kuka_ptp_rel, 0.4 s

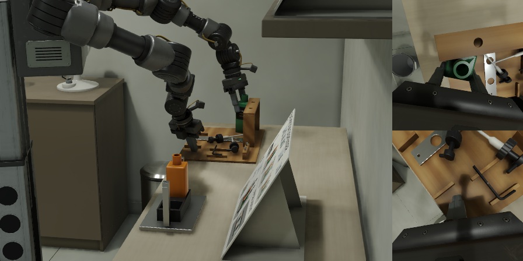R joints 64 -17 -115 60 -39 -26 -66, 476 184 23, 30 33 -90, 74 -68 0, 0. L joints 82 30 -128 46 -36 25 -96, 684 400 103, 22 -17 -96, -63 -78 0, 51. Torso joints 867. Camera 233 -1938 733, 11 95 -29, 99 -12 -1

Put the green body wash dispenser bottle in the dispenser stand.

R: PTP_REL {A1 0.07, A2 0.22, A3 0.02, A4 0.44, A5 0.02, A6 -0.21, A7 0.10}
L: PTP_REL {A1 0.41, A2 1.31, A3 1.32, A4 2.94, A5 -0.83, A6 -2.24, A7 -0.16}
L: GRIP(41.7)
